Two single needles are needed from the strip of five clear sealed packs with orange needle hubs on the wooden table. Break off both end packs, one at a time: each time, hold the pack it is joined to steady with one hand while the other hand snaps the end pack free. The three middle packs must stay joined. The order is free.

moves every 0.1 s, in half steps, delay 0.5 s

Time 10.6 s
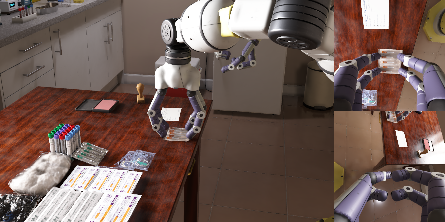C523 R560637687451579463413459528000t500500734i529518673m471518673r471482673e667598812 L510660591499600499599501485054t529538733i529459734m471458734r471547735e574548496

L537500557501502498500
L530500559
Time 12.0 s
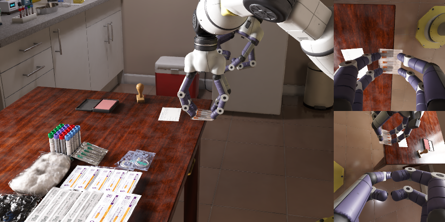C523 R560637687451579463413459528000t500500734i529518673m471518673r471482673e667597812 L534660635499600498598500478053t529538732i529459734m471465732r471544735e562540528

hold
hold
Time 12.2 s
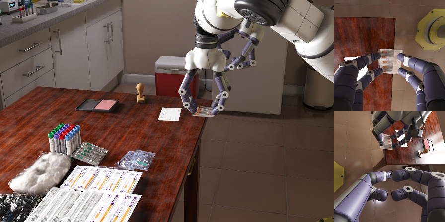C523 R560637687451579463413459528000t500500734i529518673m471518673r471482673e667598812 L535660642499600499598500478053t529538732i529459734m471465732r471544735e558543534

hold
Lt500502501i500505498m500499500r500492498
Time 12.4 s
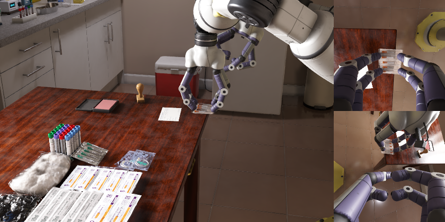C523 R560637687451579463413459528000t500500734i529518673m471518673r471482673e667597812 L535660647500600498598500478053t529538732i529459734m471465732r471544735e557543537

Lt500508501i500498499m500492501r500500499
Lt500513502i500490500m500485502r500507500
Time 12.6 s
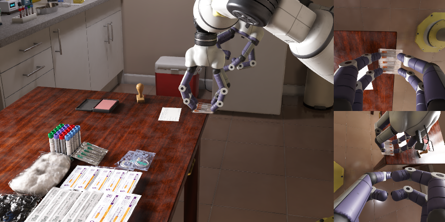C523 R560637687451579463413459528000t500500734i529518673m471518673r471482673e667598812 L535660648500600499598500478053t529538732i529459734m471465732r471544735e557543537

Lt500513501i500488501m500485502r500510500
Lt500507501m500490501r500508501
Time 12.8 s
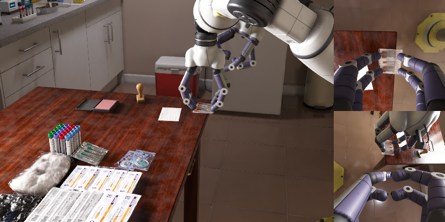C523 R560637687451579463413459528000t500500734i529518673m471518673r471482673e667598813 L535660648500600499597500478053t529538732i529459734m471465732r471544735e557544537

hold
hold
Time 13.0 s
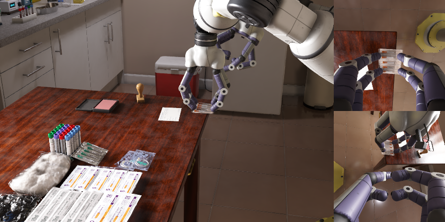C523 R560637687451579463413459528000t500500734i529518673m471518673r471482673e667598813 L535660648500600500597500478054t529538733i529459734m471464732r471544734e557544536

hold
hold
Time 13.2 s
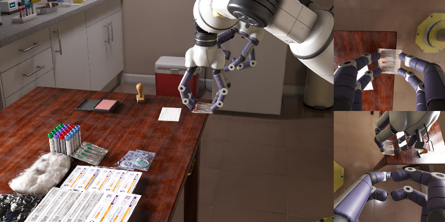C523 R560637687451579463413459528000t500500734i529518673m471518673r471482673e667598813 L535660648500600500597500478063t529546734i529457733m471457733r471545734e557544536

hold
L500496500
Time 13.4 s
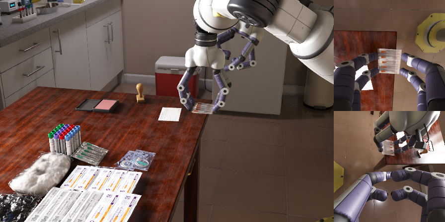C523 R560637687451579463413459528000t500500734i529518673m471518673r471482673e667598813 L535660648500600500597500478078t529552734i529449734m471449734r471551734e557544536

L500488500
L500474500
L500458500
L500438500
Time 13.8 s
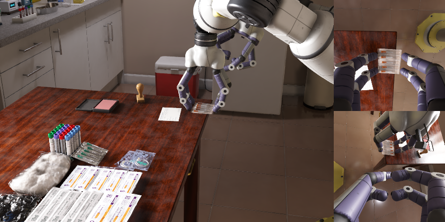C523 R560637687451579463413459528000t500500734i529518673m471518673r471482673e667598813 L535660648500600500597500478079t529553735i529448734m471448734r471552735e557544536

L500422500500500500500e514484488
L499434502e506496489
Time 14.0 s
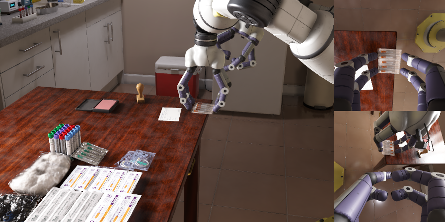C523 R560637687451579463413459528000t500500734i529518673m471518673r471482673e667598813 L535660648500600500597500478079t529553735i529448734m471448734r471552735e557544536

L498468499e498504496
hold
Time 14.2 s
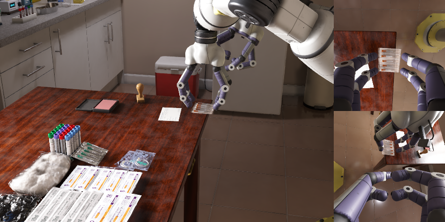C523 R560637687451579463413459528000t500500734i529518673m471518673r471482673e667598813 L535655648500600500597500478079t529553735i529448734m471448734r471552735e558542536

hold
hold
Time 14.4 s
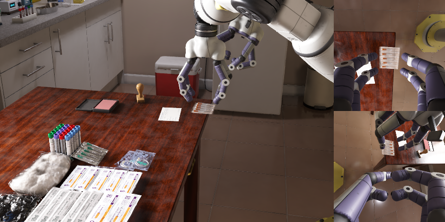C523 R560637687451579463413459528000t500500734i529518673m471518673r471482673e667598813 L535649647500600500597500478079t529553735i529448734m471448734r471552735e559541535

Lt500492502i500502502m500502502r500498502
Lt500462505i500511507m500511507r500488508
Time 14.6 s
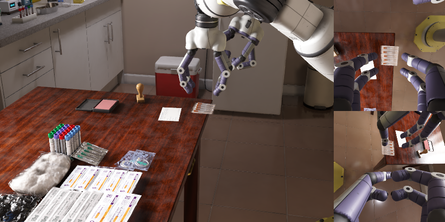C523 R560637687451579463413459528000t500500734i529518673m471518673r471482673e667598813 L535642648499600501597501478079t529553735i529448734m471448734r471552735e560540533

L500500500t500428498i500521512m500522512r500477512
Lt500407479i500529511m500530511r500469510
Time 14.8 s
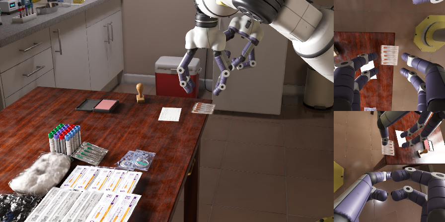C523 R560637687451579463413459528000t500500734i529518673m471518673r471482673e667598813 L535643647500600500597500478079t529553735i529448734m471448734r471552735e560540533

Lt500425471i500525506m500526506r500472505
Lt500458477i500518501m500516501r500482501
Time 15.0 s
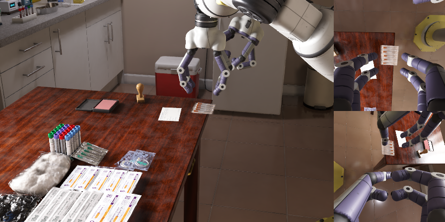C523 R560637687451579463413459528000t500500734i529518673m471518673r471482673e667598813 L535643647500600500597500478077t529551735i529448735m471448735r471552735e560540533

Lt500472480i500526499m500508500r500492500
Lt498479484i500535496m500507498r500497498
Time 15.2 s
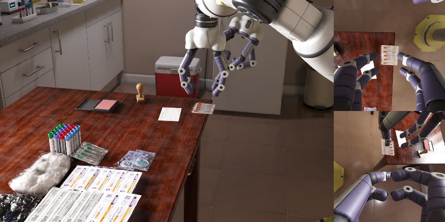C523 R560637687451579463413459528000t500500734i529518673m471518673r471482673e667598813 L535643647500600500597500478030t529511740i529456743m471456743r471543744e560540534

Lt490493491i500544482m500521483r500492486
Lt480517501i500540456m500509458r500493460
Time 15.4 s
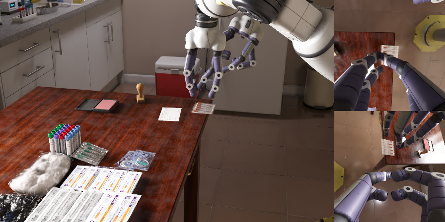C523 R560637687451579463413459528000t500500734i529518673m471518673r471482673e667598813 L535643647500600500597500478000t529473734i529457750m471470749r471529749e560540534

Lt477528502i500533431m500499436r500503435
Lt481527502i500522438m500490442r500501444
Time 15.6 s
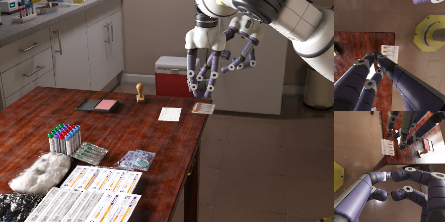C523 R560637687451579463413459528000t500500734i529518673m471518673r471482673e667598813 L535643647500600500597500478000t529464731i529447752m471480749r471517749e560540534

Lt494513499i500500466r500505470
Lt495510500i500493488r500505488
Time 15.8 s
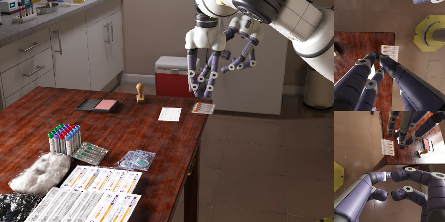C523 R560637687451579463413459528000t500500734i529518673m471518673r471482673e667598813 L535643647500600500597500478000t529468732i529451752m471486747r471514747e560540534

Lt497506501m500497497r500505494
Lt498503501i500500495r500502495
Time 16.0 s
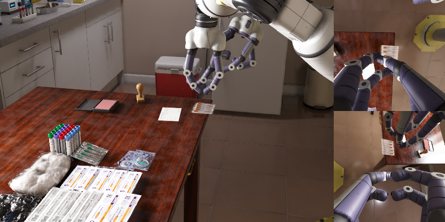C523 R560637687451579463413459528000t500500734i529518673m471518673r471482673e667598813 L535643647500600500597500478000t509484732i529480715m471491708r471512709e560540534

R500512497 L499502502511506496500t499503502i500501497r500501498
R499530494 L495506503527514491500t500501502
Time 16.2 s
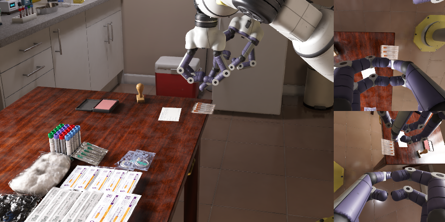C523 R560637687451579463413459528000t500500734i529518673m471518673r471482673e667598813 L535643647500600500597500478000t503496732i529482682m471485676r471514680e560540534

R496544479500502500500 L490510500537518489500t500499500i500501499
R493548461 L490512500543520488500t500497499
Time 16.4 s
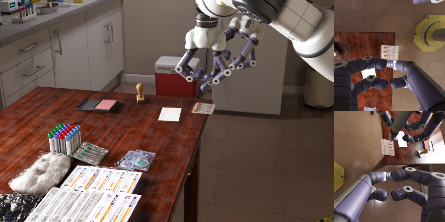C523 R560637687451579463413459528000t500500734i529518673m471518673r471482673e667598813 L535643647500600500597500478000t500502733i529480677m471482674r471517675e560540534

R488546437500502500500 L493514502543520491500
R483542415500504500500 L490518503543520491500t500498500i500501499
